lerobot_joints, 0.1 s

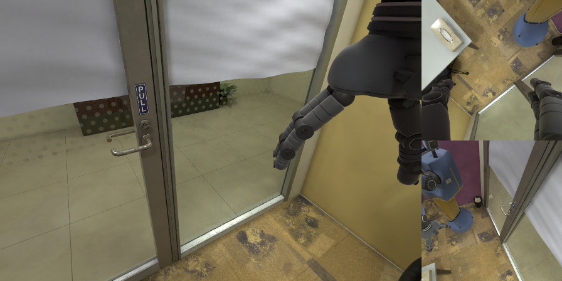R joints 4 138 -6 115 -65 42 30, 517 -612 1278, 0 0 -100, 0 100 0, 152, tips 0 -92 177, 15 90 178, -15 90 178. Torso joints 699. Camera 214 -471 1465, 84 19 -51, 23 -97 3
{"j1.pos": 4.4, "j2.pos": 138.3, "j3.pos": -6.5, "j4.pos": 114.7, "j5.pos": -65.2, "j6.pos": 42.4, "j7.pos": 29.6, "grip.pos": 100, "thumb_x.pos": 0.0, "thumb_y.pos": -91.6, "thumb_z.pos": 176.7, "index_x.pos": 15.2, "index_y.pos": 90.0, "index_z.pos": 178.2, "middle_x.pos": -15.2, "middle_y.pos": 90.0, "middle_z.pos": 178.2, "t1.pos": 698.7}

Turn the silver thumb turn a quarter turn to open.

{"j1.pos": 6.2, "j2.pos": 134.6, "j3.pos": -5.6, "j4.pos": 114.4, "j5.pos": -66.6, "j6.pos": 42.5, "j7.pos": 30.9, "grip.pos": 91, "thumb_x.pos": 0.0, "thumb_y.pos": -79.6, "thumb_z.pos": 176.7, "index_x.pos": 15.2, "index_y.pos": 78.0, "index_z.pos": 178.2, "middle_x.pos": -15.2, "middle_y.pos": 78.0, "middle_z.pos": 178.2, "t1.pos": 699.1}
